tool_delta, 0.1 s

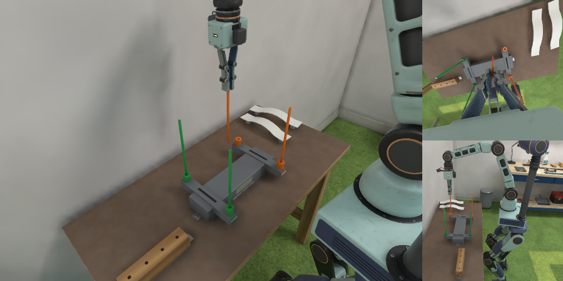R 38 358 732, 0 100 -1, 71 1 70, 7. Base. Camera 704, -2 62 79, 100 4 0

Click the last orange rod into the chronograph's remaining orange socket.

R508533500499500500493 B500500500
